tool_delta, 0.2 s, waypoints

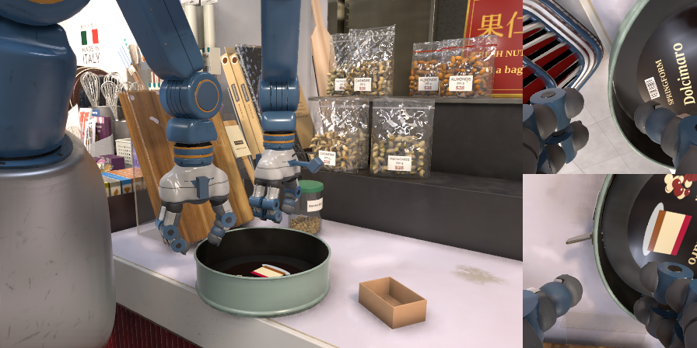R 31 233 803, 0 100 0, -59 0 -81, 39, tips 0 -32 116, 15 30 117, -15 30 117. L -105 233 651, 0 100 0, 90 0 44, 35, tips 0 30 116, 15 -28 117, -15 -28 117. Camera 343, 0 20 98, 100 1 0

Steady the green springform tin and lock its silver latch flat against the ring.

R499500503500499498501t500500500i500500501m500500500 L499500502500500500501t500501500i500499500m500499500
